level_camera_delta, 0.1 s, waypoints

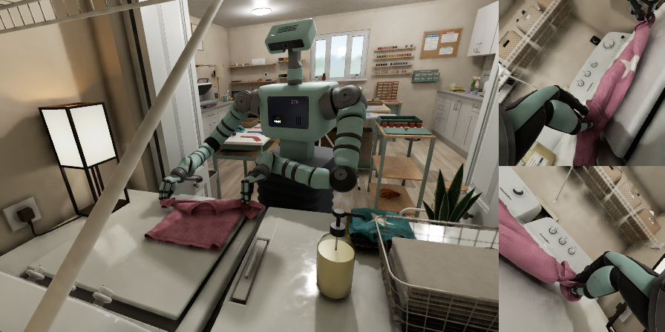R -341 418 801, -23 72 -66, -22 -70 -68, 0, tips 12 31 106, 18 41 105, 5 42 106. L -36 418 760, -21 81 -55, 50 57 65, 0, tips 13 -30 105, 19 -44 106, 2 -40 106. Base. Camera 470, -2 35 94, 100 6 0

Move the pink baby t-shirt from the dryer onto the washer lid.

R499500500500500500517t500489498i500518501m499519500 L500500500500500500518t499510499i499484501m501480501 B500500500
